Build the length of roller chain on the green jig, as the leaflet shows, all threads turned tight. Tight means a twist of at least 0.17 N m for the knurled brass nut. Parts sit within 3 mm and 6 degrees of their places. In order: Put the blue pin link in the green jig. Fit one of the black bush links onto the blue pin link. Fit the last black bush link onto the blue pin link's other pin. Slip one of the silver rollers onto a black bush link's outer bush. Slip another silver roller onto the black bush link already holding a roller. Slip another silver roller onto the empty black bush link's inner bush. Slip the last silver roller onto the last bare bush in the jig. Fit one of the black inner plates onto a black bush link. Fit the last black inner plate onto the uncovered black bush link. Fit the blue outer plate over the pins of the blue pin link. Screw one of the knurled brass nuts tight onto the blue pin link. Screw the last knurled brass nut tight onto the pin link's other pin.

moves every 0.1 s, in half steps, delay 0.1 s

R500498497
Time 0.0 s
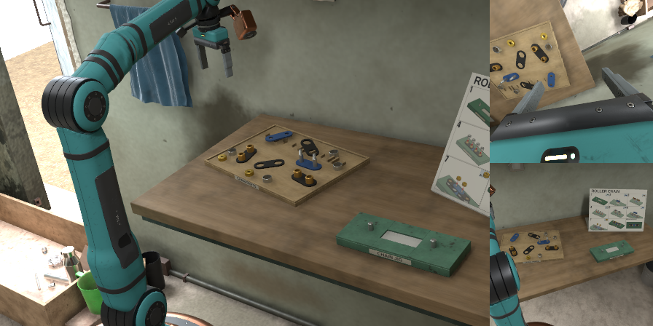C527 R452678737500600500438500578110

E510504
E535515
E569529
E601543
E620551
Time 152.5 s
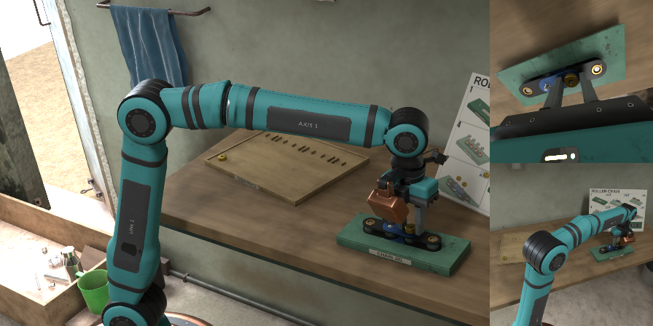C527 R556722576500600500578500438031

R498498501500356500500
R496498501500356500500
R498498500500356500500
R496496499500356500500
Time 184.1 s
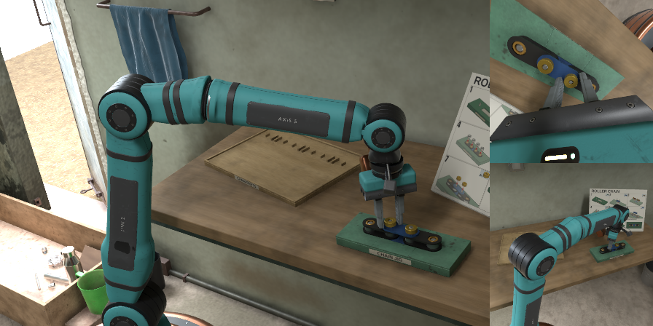C527 R546722584500600500403500477032

R498498499500356500500
R497498501500380500500
R499498501500424500500
hold
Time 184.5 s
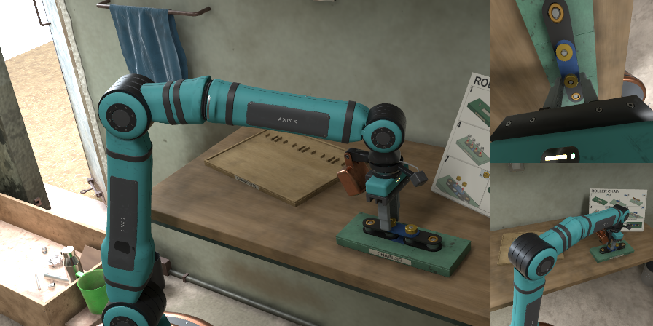C527 R546722584500600500440500420032

hold
R497496499500500500468
hold
R496496500500500500500
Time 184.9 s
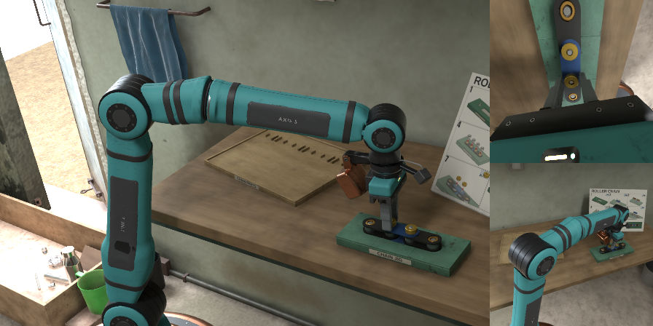C527 R546722584500600500453500412024

hold
R496496500500524500500
R496496500500568500500
R496496500500610500500
R497496500500634500500
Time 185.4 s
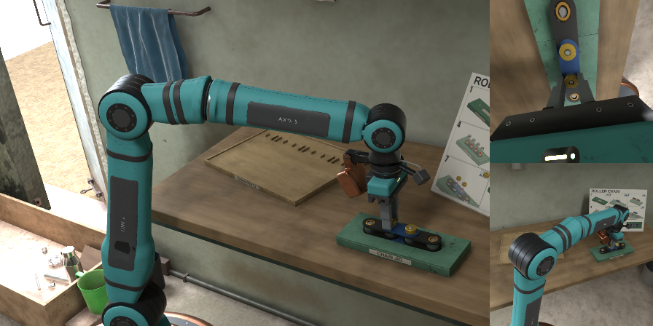C527 R546722584500600500443500418024

R497496500500644500500
R497496501500646500500
R497496501500646500500
R496496499500644500500
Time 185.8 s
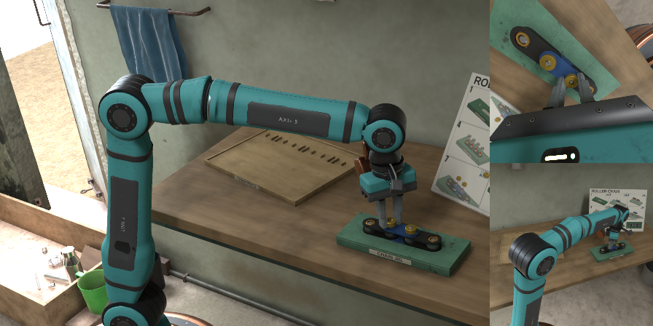C527 R546722584500600500402500482024

R496496500500644500500
R496496501500644500500
R496496500500644500500
R497496500500644500500
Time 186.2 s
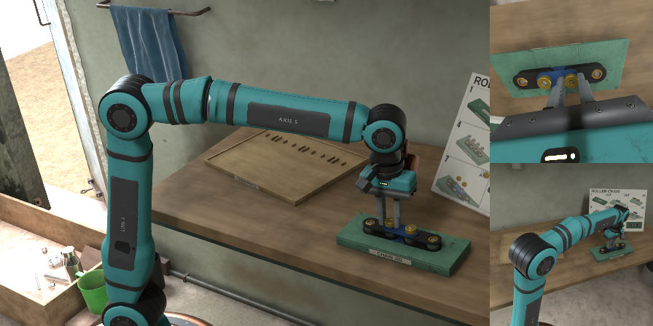C527 R546722584500600500420500560024

R497496500500644500500
R497496501500644500500
R496496501500644500500
R496496500500644500500
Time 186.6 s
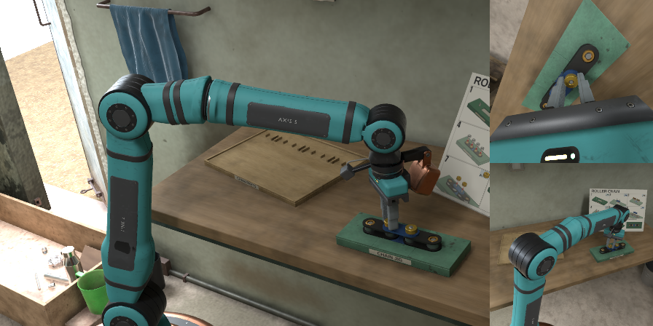C527 R546722584500600500490500599024

R496496500500644500500
R496496501498644501500
R497496499498644501500
R497496500498644501500
